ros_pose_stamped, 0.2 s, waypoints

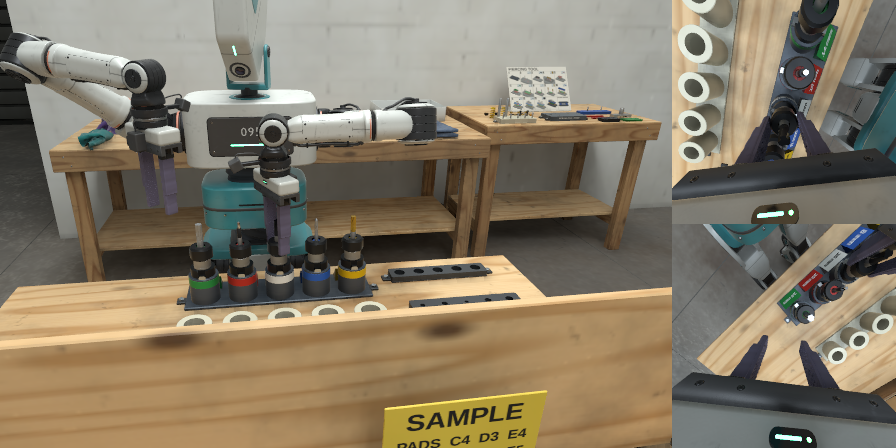R 333 -188 240, 0 0 -100, 75 66 0, 59. L 333 51 133, 0 0 -100, -91 -42 0, 48. Base. Camera 1347 31 611, -91 14 -39, 14 99 1
right_pose: {position: {x: 0.3326, y: -0.1879, z: 0.2402}, orientation: {x: -0.413, y: -0.911, z: 0.000, w: 0.001}}
right_gripper: {position: 0.0590}
left_pose: {position: {x: 0.3331, y: 0.0509, z: 0.1328}, orientation: {x: -0.842, y: 0.539, z: 0.000, w: 0.000}}
left_gripper: {position: 0.0480}
base: {forward: 0.0000, left: 0.0000, turn_left: 0.000}

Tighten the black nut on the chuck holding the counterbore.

right_pose: {position: {x: 0.3323, y: -0.1879, z: 0.2405}, orientation: {x: -0.411, y: -0.911, z: 0.000, w: 0.000}}
left_pose: {position: {x: 0.3330, y: 0.0508, z: 0.1322}, orientation: {x: -0.991, y: 0.132, z: 0.001, w: 0.000}}
left_gripper: {position: 0.0554}
